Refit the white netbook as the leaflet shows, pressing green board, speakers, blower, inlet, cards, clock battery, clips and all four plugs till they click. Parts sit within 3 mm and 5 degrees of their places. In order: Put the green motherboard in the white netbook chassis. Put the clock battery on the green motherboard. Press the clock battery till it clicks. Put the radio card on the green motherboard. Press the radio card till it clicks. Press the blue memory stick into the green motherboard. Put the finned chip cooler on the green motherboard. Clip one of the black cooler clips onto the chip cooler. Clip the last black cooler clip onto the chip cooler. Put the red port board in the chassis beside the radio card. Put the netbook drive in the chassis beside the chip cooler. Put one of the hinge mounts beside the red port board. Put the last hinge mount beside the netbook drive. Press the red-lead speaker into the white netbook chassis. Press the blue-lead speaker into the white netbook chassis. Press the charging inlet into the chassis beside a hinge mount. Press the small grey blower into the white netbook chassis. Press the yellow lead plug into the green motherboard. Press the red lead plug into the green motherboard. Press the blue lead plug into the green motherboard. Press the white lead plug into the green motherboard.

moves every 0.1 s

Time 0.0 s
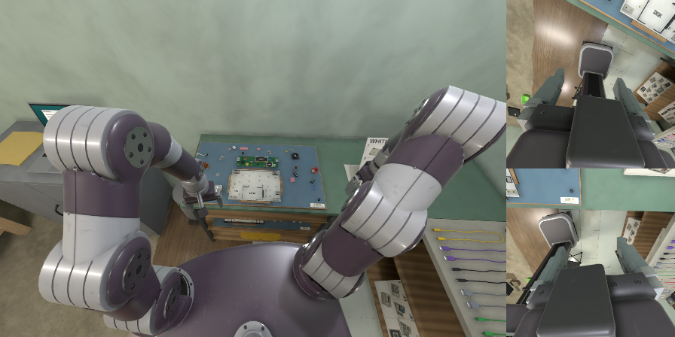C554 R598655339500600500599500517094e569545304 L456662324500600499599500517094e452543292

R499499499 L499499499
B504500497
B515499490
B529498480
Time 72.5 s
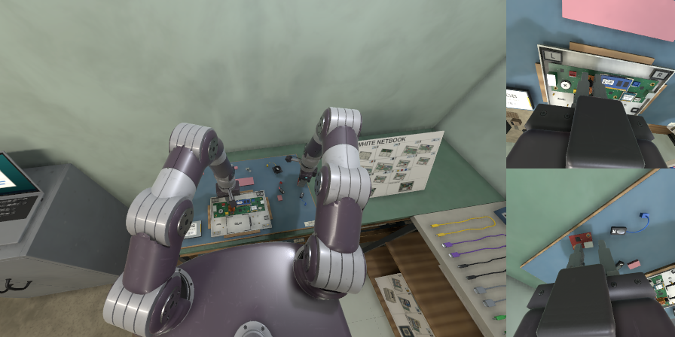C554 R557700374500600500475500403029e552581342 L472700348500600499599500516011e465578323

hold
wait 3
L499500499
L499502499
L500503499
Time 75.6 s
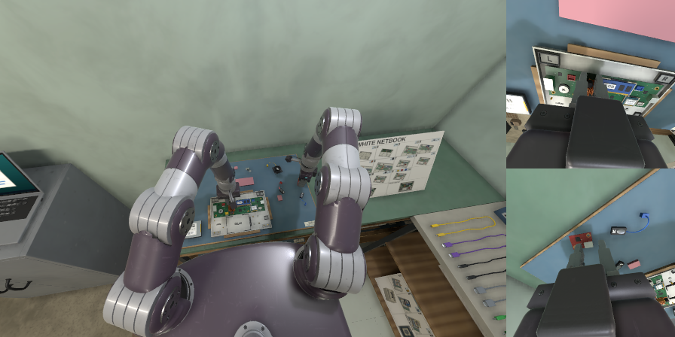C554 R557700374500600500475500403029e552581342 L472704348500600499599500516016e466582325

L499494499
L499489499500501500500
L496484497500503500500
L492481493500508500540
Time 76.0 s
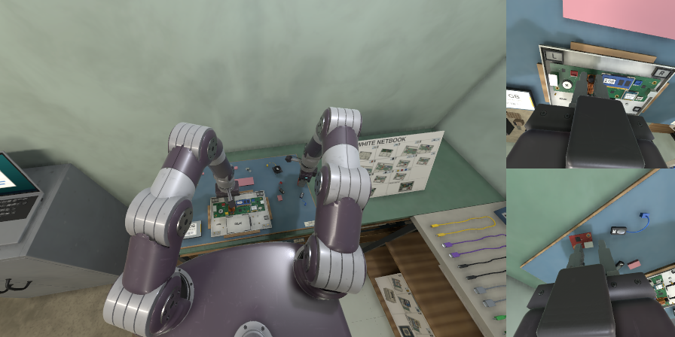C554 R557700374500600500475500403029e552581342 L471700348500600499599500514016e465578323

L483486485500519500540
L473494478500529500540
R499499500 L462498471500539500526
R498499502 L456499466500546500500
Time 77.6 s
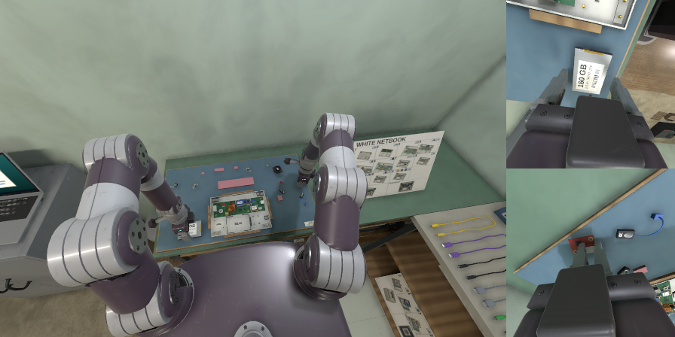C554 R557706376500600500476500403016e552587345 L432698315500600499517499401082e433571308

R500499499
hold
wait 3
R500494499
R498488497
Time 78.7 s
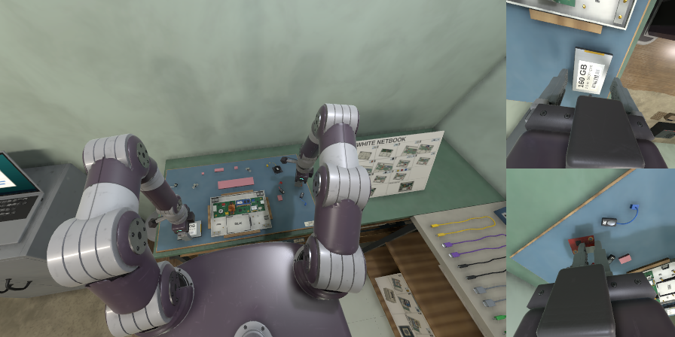C554 R552697372500600501480501402016e547576341 L432698315500600499517499401082e433571307

R453491457499491500500
R449497454499489501500
R449500453499489501500
R449500452499489501500
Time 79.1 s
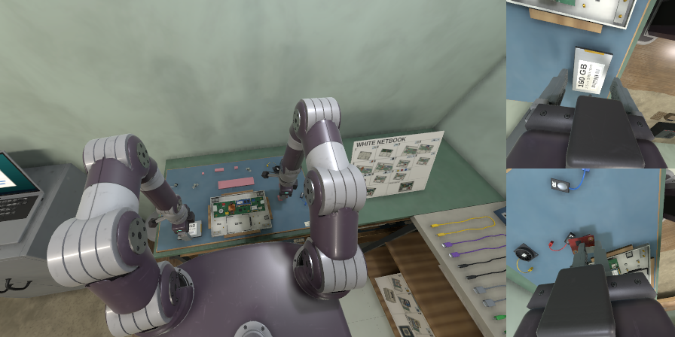C554 R529694351500600501496501400016e531569336 L432698315500600499517499401082e434571308

R448499452499489500500
R450500454499490500500
R456503462500491500500
R463507469500492501500
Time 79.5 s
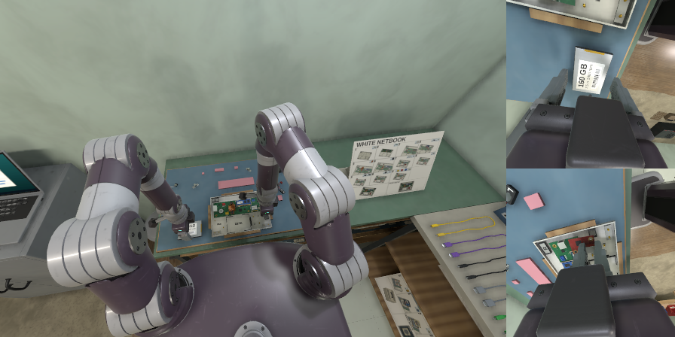C554 R511695333501600501510500400016e511569327 L432698315500600499517499401082e434571308

R475511479499495501500
R486512488499497501500
R495508495
R499504498
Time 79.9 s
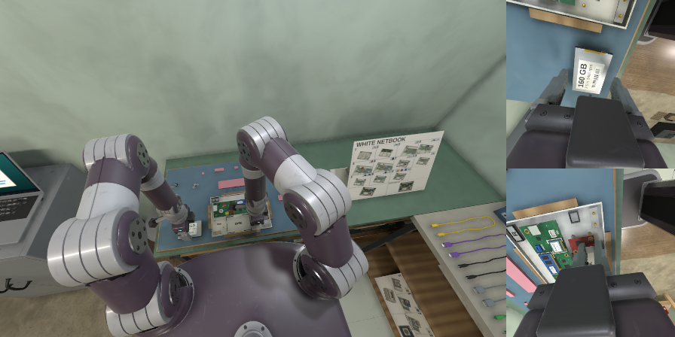C554 R501700325500600500517500401016e503574322 L432698316500600499517499401082e434571308

hold
hold
hold
R501500500
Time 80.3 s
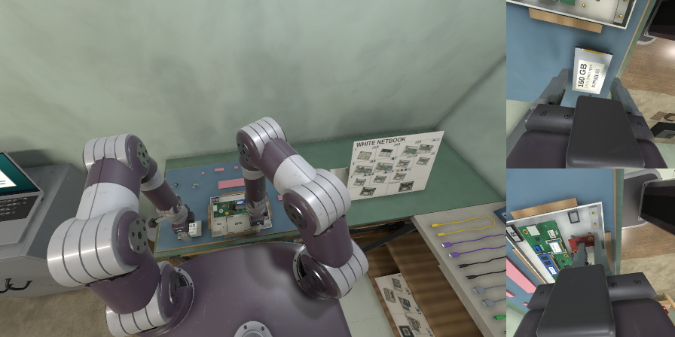C554 R501701325500600500517500401016e503574322 L432698315500600499517499401082e434571308

hold
hold
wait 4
R501500499
hold
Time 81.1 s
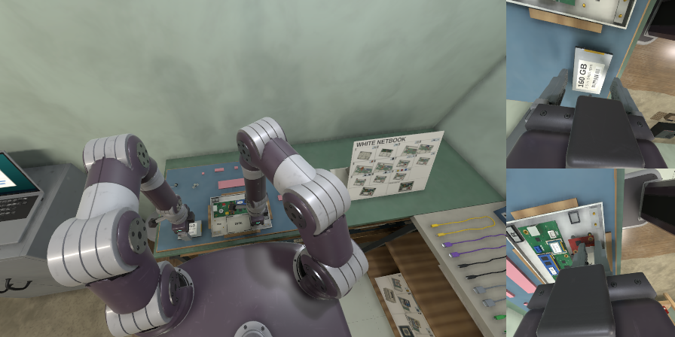C554 R501701325500600500517500401016e503574322 L432698315500600499517499401082e434571308

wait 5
R501499500
R500500500
R500501500
R500503500
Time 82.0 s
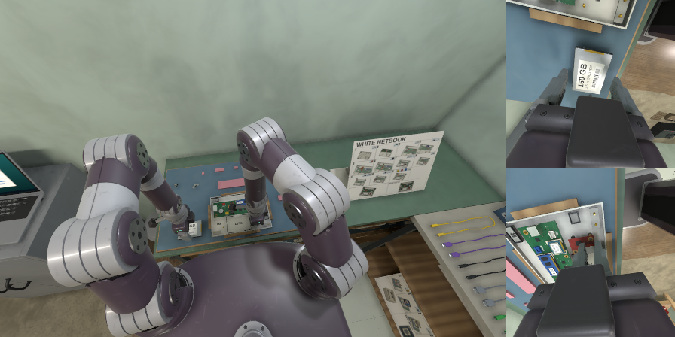C554 R501701325500600500517500401016e503575323 L432698315500600499517499401082e434571308

R500504500
R500505500
R501504499
R501502499
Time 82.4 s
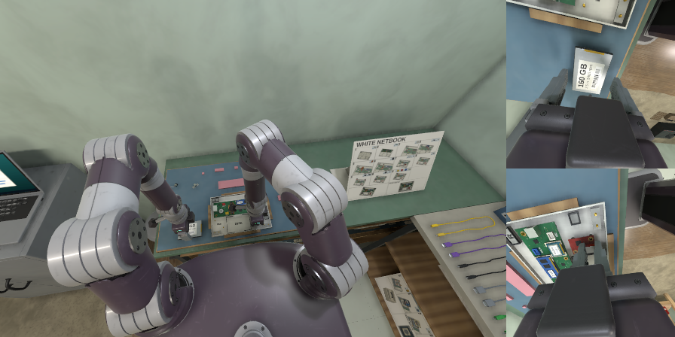C554 R501703325500600500517500401016e503577323 L432698315500600499517499401082e434571308

R501500499501500501500
hold
R500500499500500500500
hold
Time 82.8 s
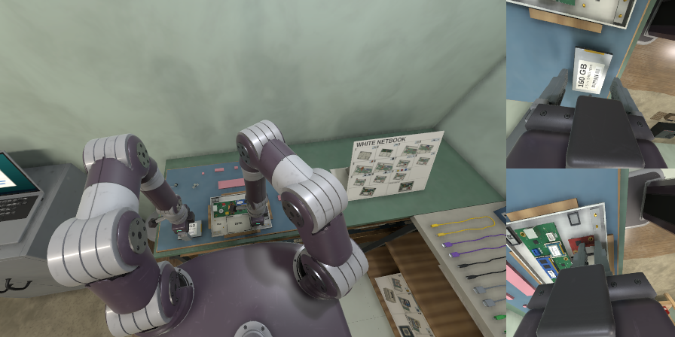C554 R501704325499600500517500401016e502577324 L432698315500600499517499401082e434571308

hold
hold
R501500499
R501501499
R501502499
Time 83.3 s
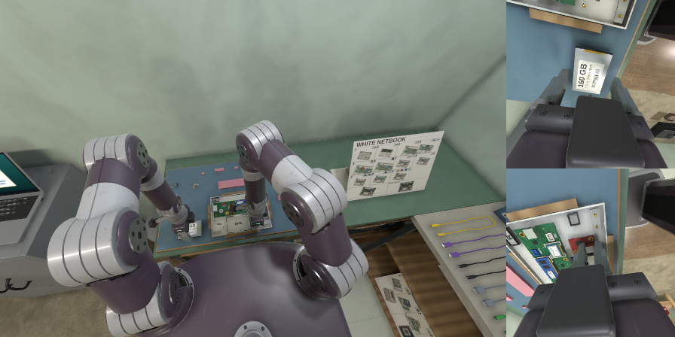C554 R501704325500600500517500401016e502577324 L432698315500600499517499401082e434571308

R500502500
hold
R501500499
hold
hold
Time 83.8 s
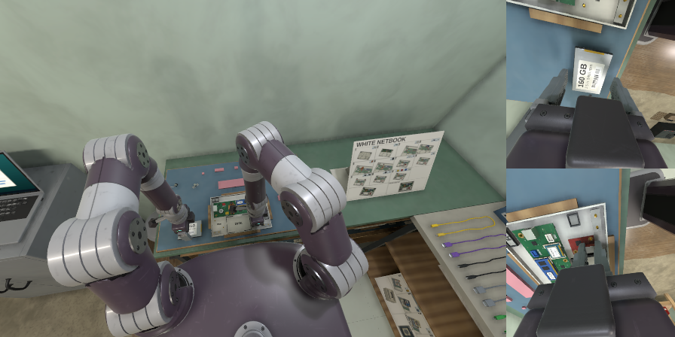C554 R501705325500600500517500401016e502578324 L432698315500600499517499401082e434571308

hold
R500499499500500500510
R500499499500500500505
hold
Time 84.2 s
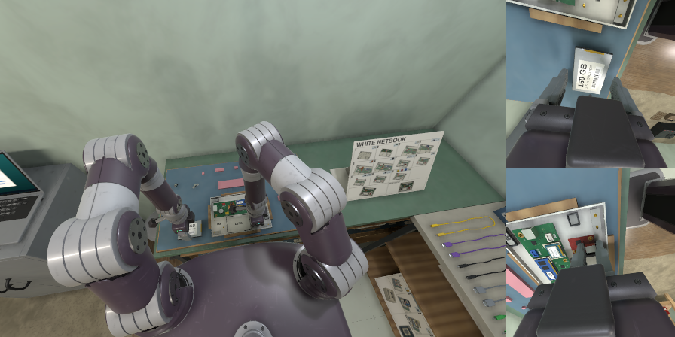C554 R501705325500600500517500401021e502578324 L432698315500600499517499401082e434571308

hold
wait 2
R501495499
R501489500
R502482505500496500500
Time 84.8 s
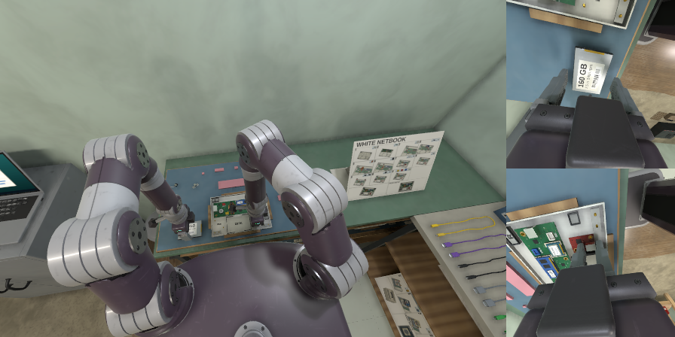C554 R501703326500600500517500401021e503576323 L432698315500600499517499401082e434571308

R504478513500490500503 L501500499
R506482527500480500500 L501503500
R508489541500470500500e520495512 L501506500e500503502
R511494555500461500500 L501509499
